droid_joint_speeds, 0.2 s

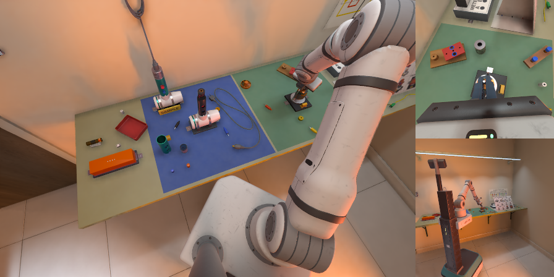R joints -10 45 98 -73 20 100, 735 45 104, 54 -24 -81, -41 -91 0, 5. Torso joints 528. Base. Head 28 63. Camera -21 180 739, 40 21 -89, 47 -88 0

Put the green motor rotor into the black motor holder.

[0.00, 0.05, -0.02, -0.08, -0.01, 0.09, 1.00, 0.000, 0.000, 0.000, 0.00, 0.00, 0.00]
